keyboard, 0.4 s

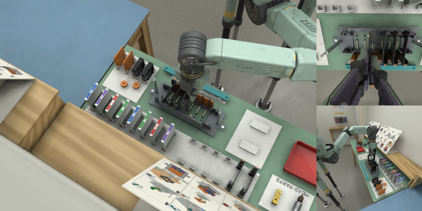R 22 980 454, 1 100 -1, -86 1 51, 1. Base. Camera 1146, -8 92 39, 100 9 0

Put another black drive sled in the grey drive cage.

> a2 f6 w4 x1
